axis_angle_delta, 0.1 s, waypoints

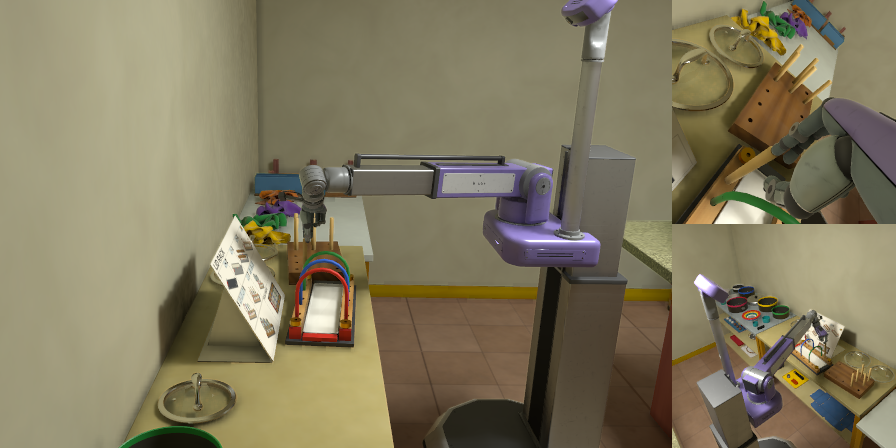R 741 131 1052, 0 0 -100, -1 -100 0, 23, tips 15 29 122, 23 67 123, 6 66 123, -8 30 75, -18 32 67. Base. Camera 726 1979 1659, -4 -96 -29, -100 3 2

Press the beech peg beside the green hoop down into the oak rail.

position: -0.1 0.1 -1.9; rotation: -0.60 -0.79 0.06 1.5; gripper: 2.3; thumb: 0.0 0.1 0.0; index: 0.0 0.0 -0.1; middle: 0.0 -0.1 0.0; ring: 0.0 0.1 0.2; little: 0.0 0.1 0.2
base: 0.0 0.0 0.0
